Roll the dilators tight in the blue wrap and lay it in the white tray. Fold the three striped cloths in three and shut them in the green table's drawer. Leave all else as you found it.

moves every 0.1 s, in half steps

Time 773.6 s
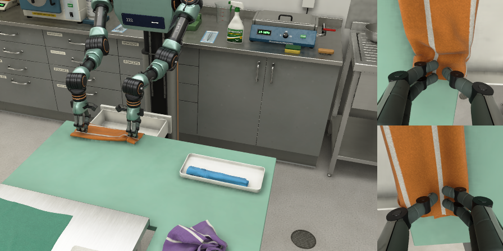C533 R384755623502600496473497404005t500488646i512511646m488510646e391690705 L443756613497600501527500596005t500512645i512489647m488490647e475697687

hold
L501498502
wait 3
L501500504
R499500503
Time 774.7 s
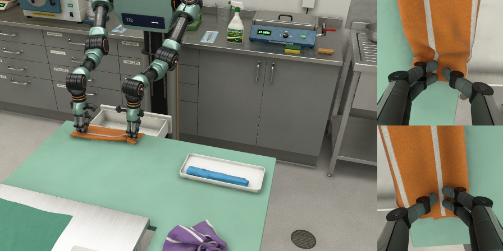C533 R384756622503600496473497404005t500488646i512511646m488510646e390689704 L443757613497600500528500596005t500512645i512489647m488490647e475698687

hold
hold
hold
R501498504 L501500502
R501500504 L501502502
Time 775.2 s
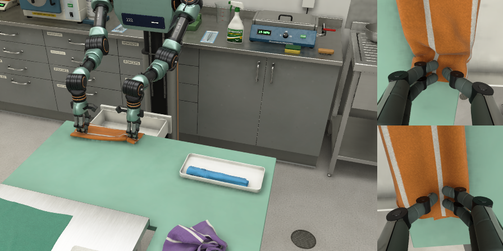C533 R384757623502600496473497404005t500488646i512511646m488510646e390689705 L443757613497600500528500596005t500512645i512489647m488490647e475698687

R501502504 L501502502
R501502504 L501504502501500502500
L501504502
hold
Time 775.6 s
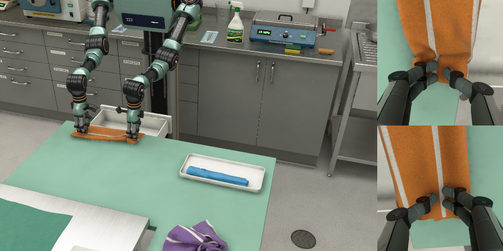C533 R385757623502600496473496404005t500488645i512511646m488510646e390689704 L443758613496600501528500596005t500512645i512489647m488490646e475697687

Lm500499501
R501500502 L501500504m500498501
hold
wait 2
L501502502t500501500
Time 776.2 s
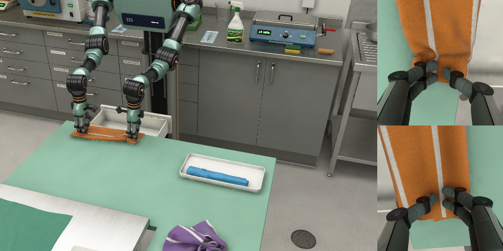C533 R385757623502600496473497404005t500488645i512511646m488510646e390689704 L443757613496600501528500596005t500512645i512489647m488490646e475697687

R500500500498500501500 L499500498m500498501
R497500497496500501500 L498500494
R496498493496500501500 L496500489498500501500m500497501
R494498489494500502500 L495500483494498502500
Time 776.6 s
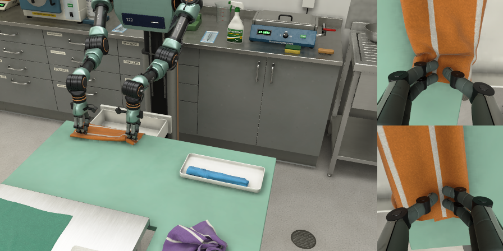C533 R384757621502600494473494404005t500488645i512511646m488510646e390689704 L442757611496600500527501596006t500513645i512489647m488490646e475696685

R493498485492500501500 L495500478492498502500
R493498483490500501500 L494500475492500501500m500497501
R492498482490500503500 L493498471492500501500
R492498482490500503500 L491498471490500503500
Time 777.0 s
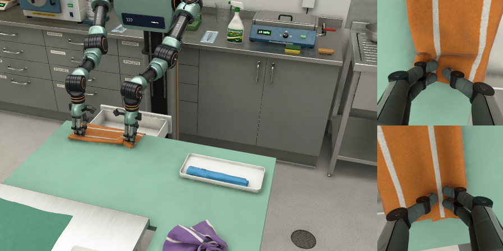C533 R383757618501599488473489404005t500488646i512511646m488510646e389688703 L441757606495600495527506596007t500512645i512489647m488488647e475693682

R492498482489500504500 L492498469490500503500
R495496483489500504500 L493498471489500504500m500499500
R495496483489500504500 L493496473487500504500t500500501m500501500
R495496483489500504500 L494494475487500504500
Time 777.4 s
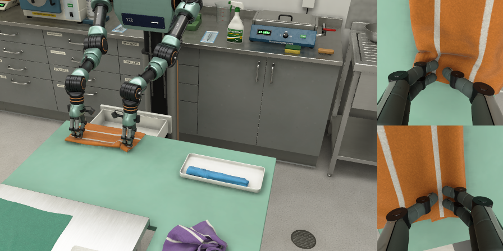C533 R381757612498598479473479406005t500488646i512511646m488510646e389688703 L439757599492599486527515595007t500512646i512489647m488488647e475689680

R493496485489500504500 L494494475487500504500
R494496487490500503500 L493494477487500504500
R496494487490500503500 L493494479489500504500
R496494489490500503500 L495494483488500502500
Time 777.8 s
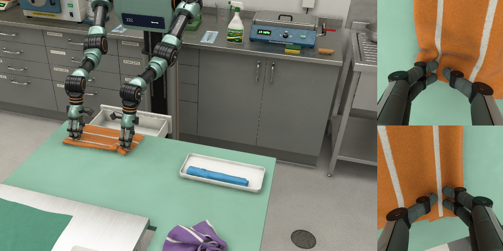C533 R379756608496596472474472408005t500488646i512511646m488510646e389688703 L437756593490597478526524593006t500512646i512489647m488489647e475688679

R498496492492500502500 L496494487490500501500
R499496496 L498496492494500502500t500500499
R500496500496500499500 L499496496496500501500
L500500500
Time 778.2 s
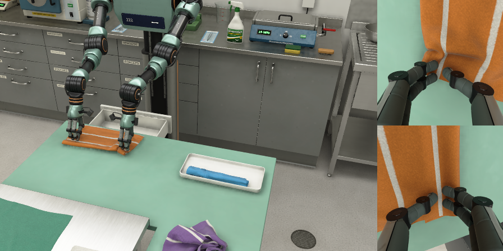C533 R379756607495595469474469409006t500488646i512511646m488510646e389688704 L436756590489596474526528592006t500512645i512489647m488489647e474688679

R499498503 L501498502498500501500
hold
hold
hold
R501492504t500491500i500509500m500509500 L501494504t500509500i500491500m500492500
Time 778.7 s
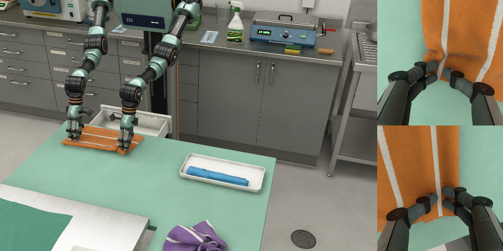C533 R379756607495595469474469409006t500488646i512511646m488510646e389688704 L436756590489596473526529592006t500512645i512489647m488489647e474688679

R501488504t500483500i500517500m500518500 L501488504t500517500i500483500m500483500
R502482506t500476500i500524500m500523500 L501480504t500520500i500479500m500479500
R502478506503500501500i500519500m500520500 L502478506502500499500t500515500
R502480506508500499500i500512500 L501482508506500498500
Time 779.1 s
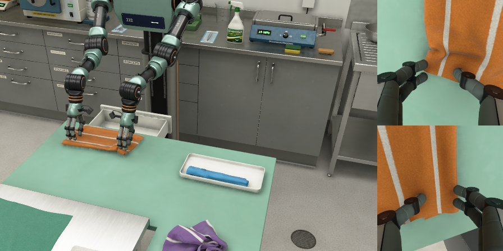C533 R379754607495595469474469409042t500469646i512529647m488528647e390689704 L436754590489596473526529592039t500529645i512473647m488472647e474688679

R502486508513500496500 L501486510511500496500
R502490514515500495500 L501490516514500498500
R502490520515498495500t500499500 L503490522514500498500
R503492530516498497500 L503492530513500496500
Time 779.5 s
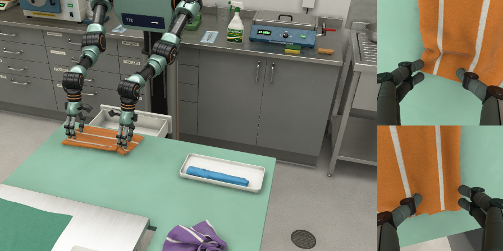C533 R380752609498598479474480406057t500462646i512536646m488537646e388683700 L437752593491598483526519595050t500534645i512467647m488467647e474685677

R505492536516500497500 L503490537513500496500
R509494541515500495500 L504494547515500495500
R510494543515500495500 L504496551514500498500
R507496542514500498500 L503496549512500498500
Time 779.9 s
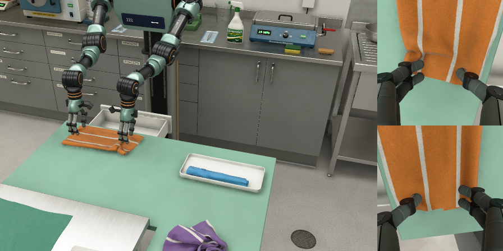C533 R381751617501600491473491404057t500462646i512536646m488537646e388685702 L437751602494600493527509596051t500534645i512467647m488467647e473688679

R505496536510500499500 L504496541510500497500
R505498528508500498500 L503498529508500498500
R504498518 L502500520506500498500
R501498510502500499500 L501498510
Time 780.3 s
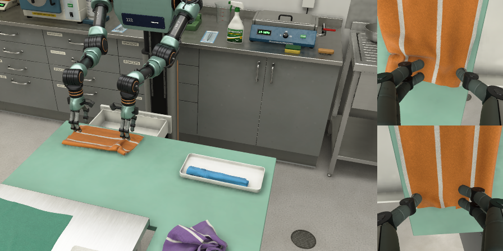C533 R382750622502600496473497404057t500462646i512536646m488537646e389689704 L438751608495600498527503596051t500534645i512467647m488467647e473691682

hold
hold
hold
B504501500
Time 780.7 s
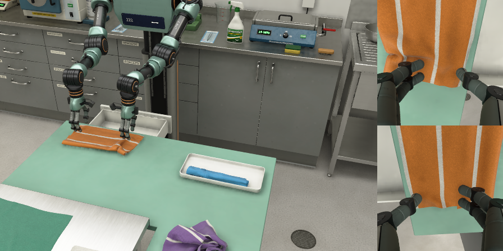C533 R382751623502600497473497404057t500462646i512536646m488537646e389689704 L438751608496600499527502596051t500534645i512467647m488467647e473691683

B513503499
B522505498
B523506498
B515504499
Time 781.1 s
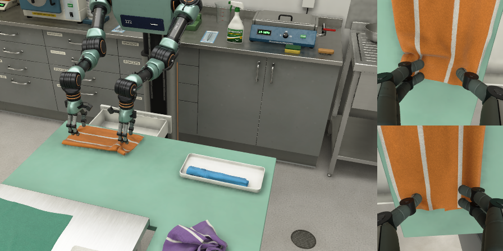C533 R381751614502600497473498404057t500462646i512536646m488537646e389688697 L437751599496600499527502596051t500534645i512467647m488467647e472691675

hold
hold
hold
hold
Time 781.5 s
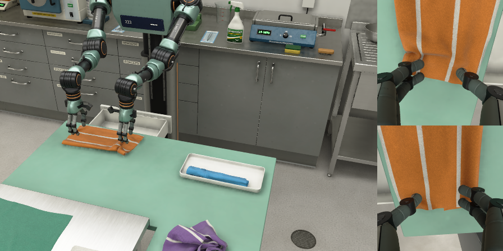C533 R381750615502600496473497404057t500462646i512536646m488537646e389690696 L437750601496600498527503596051t500534645i512467647m488467647e472692674

hold
hold
hold
R502496506
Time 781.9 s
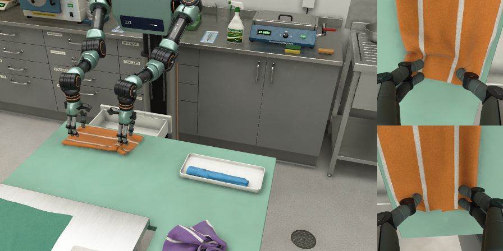C533 R381751614502600497473498404057t500462646i512536646m488537646e389689696 L437751599496600499527502596051t500534645i512467647m488467647e472691674

hold
hold
R501502504 L501502502
R499506503 L501506502
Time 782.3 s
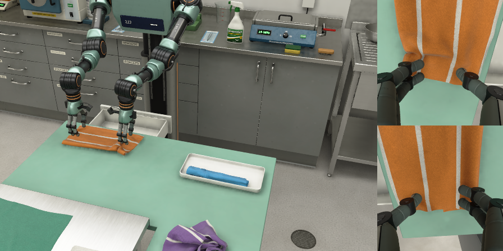C533 R381751614502600497473497404057t500462646i512536646m488537646e389689696 L437751600496600499527503596051t500534645i512467647m488467647e472691674

R499512504 L501510504
R500514506 L502514506
R501516508 L501516508
R500516506 L500516506
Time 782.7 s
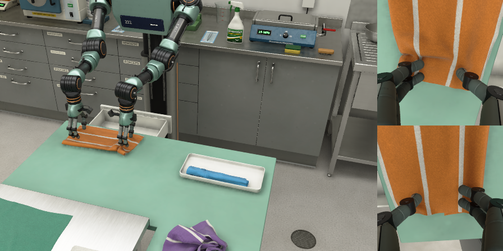C533 R381754615502600497473497404057t500462646i512536646m488537646e389689696 L437754600496600499527502596051t500534645i512467647m488467647e472692674

R499512504 L500512506
R499508504 L501508504
hold
hold
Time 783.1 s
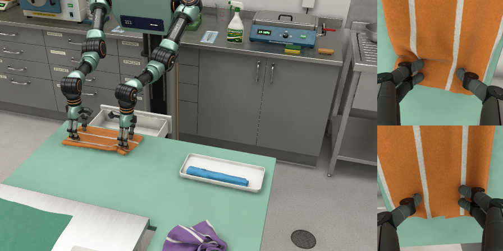C533 R381757615502600497473497404057t500462646i512536646m488537646e388690696 L437757601496600499527502596051t500534645i512467647m488467647e472692674

hold
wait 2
R501500502 L501500502
R501502502 L501502502
R501502504 L501504504
